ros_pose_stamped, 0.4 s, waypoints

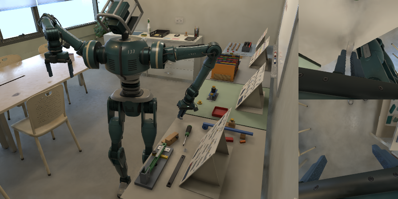R 390 -253 483, 0 0 -100, 0 100 0, 110. L 9 354 52, -8 -37 -93, 54 -80 27, 12. Base. Camera 1439 435 925, -87 -18 -46, -19 98 -3
right_pose: {position: {x: 0.3897, y: -0.2532, z: 0.4833}, orientation: {x: 0.000, y: -1.000, z: 0.000, w: 0.000}}
right_gripper: {position: 0.1100}
left_pose: {position: {x: 0.0088, y: 0.3544, z: 0.0518}, orientation: {x: 0.944, y: 0.268, z: -0.089, w: 0.168}}
left_gripper: {position: 0.0121}
base: {forward: 0.0000, left: 0.0000, turn_left: 0.000}

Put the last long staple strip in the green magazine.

right_pose: {position: {x: 0.3897, y: -0.2533, z: 0.4831}, orientation: {x: 0.000, y: -1.000, z: 0.000, w: 0.000}}
left_pose: {position: {x: 0.0514, y: 0.3145, z: 0.0596}, orientation: {x: 0.986, y: 0.007, z: -0.005, w: 0.166}}
left_gripper: {position: 0.0072}
base: {forward: -0.0001, left: 0.0000, turn_left: 0.000}
